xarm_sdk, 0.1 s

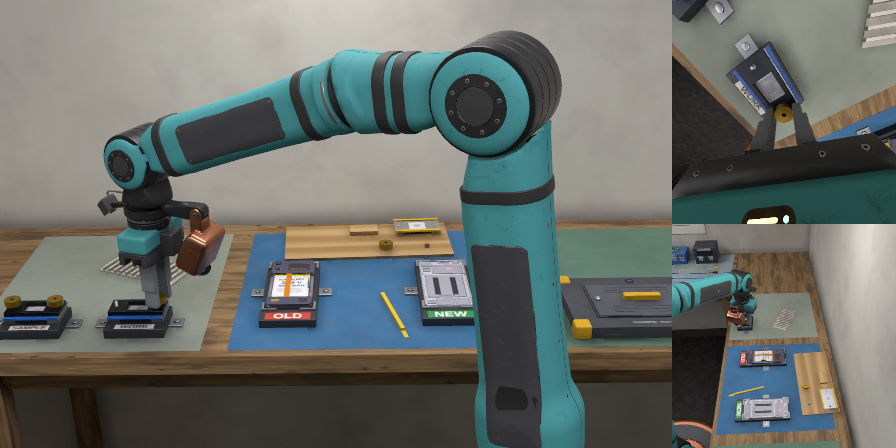R 571 316 51, 0 -1 -100, 67 -74 1, 24. Camera -651 640 696, 81 -42 -40, -47 -88 -2
arm.set_servo_cartesian([571.1, 315.8, 51.3, 179.7, 0.2, 42.0])
arm.set_gripper_position(183)

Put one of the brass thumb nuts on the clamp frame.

arm.set_servo_cartesian([571.0, 316.1, 50.9, 179.7, 0.3, 58.7])
arm.set_gripper_position(260)
